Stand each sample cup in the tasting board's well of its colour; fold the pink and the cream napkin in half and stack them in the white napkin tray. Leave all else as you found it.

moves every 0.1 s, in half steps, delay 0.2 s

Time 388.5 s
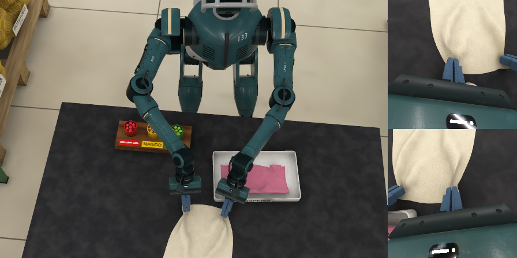C560 R497950424504583444400500494002e457892517 L532952419473575440409500541002e588905516

R506432506 L498428508
R502416508 L500416510
R500404508 L502404510
R502402510 L502402510
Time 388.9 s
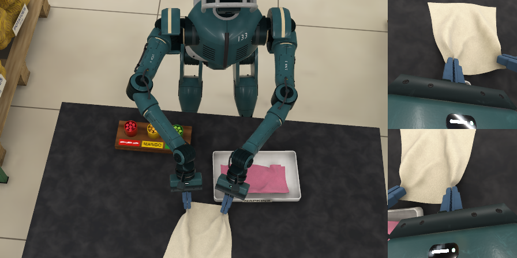C560 R498942424504583445400500493002e457888517 L532943420473575440409500542002e589901515

R502402510 L502402510
R500400508 L502402510
R502402508 L502400510
R504402510 L502402512
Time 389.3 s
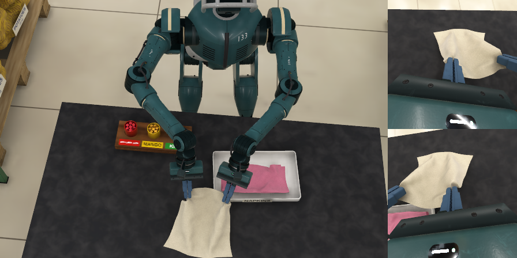C560 R498921427504583445400501493002e456879519 L532922422473575440409500541002e591891515

R506402514 L506404516
R512408520 L512410524
R527428536506498500500 L529428541506498500500
R543452553512496500500 L545450561512496500500
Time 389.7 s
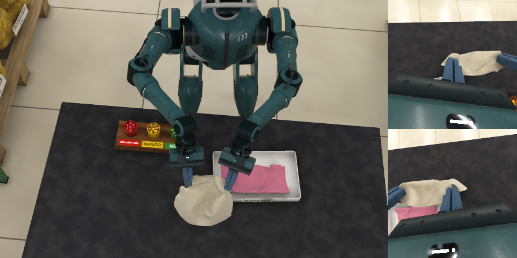C560 R499900429505583445400501493002e459870521 L533901425473575440409500541002e589880517

R555476565516494500500 L557476573516494498500
R559492569516492500500e512476508 L561494577518492498500
R559500569518494498500 L561500577518492498500
R559500569518494498500 L561500579518494498500
